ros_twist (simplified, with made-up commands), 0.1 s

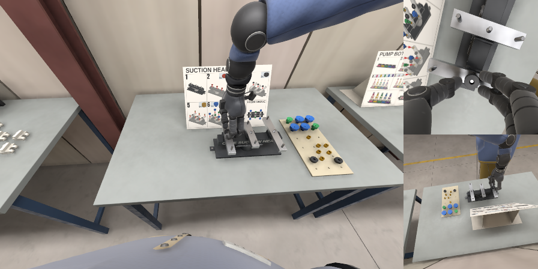R 559 -33 130, 0 0 -100, -89 -46 0, 30, tips 0 -27 176, 15 25 178, -15 25 178. Base. Camera 133 8 576, 65 10 -76, 16 -99 0

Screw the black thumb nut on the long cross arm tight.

twist: {linear: {x: 0.001, y: 0.005, z: 0.002}, angular: {x: 0.01, y: 0.01, z: 1.83}}
gripper: {position: 0.030}
thumb: {thumb_x: 0.000, thumb_y: 0.000, thumb_z: 0.000}
index: {index_x: 0.000, index_y: 0.000, index_z: 0.000}
middle: {middle_x: 0.000, middle_y: 0.000, middle_z: 0.000}
cmd_vel: {linear: {x: 0.000, y: 0.000}, angular: {z: 0.00}}
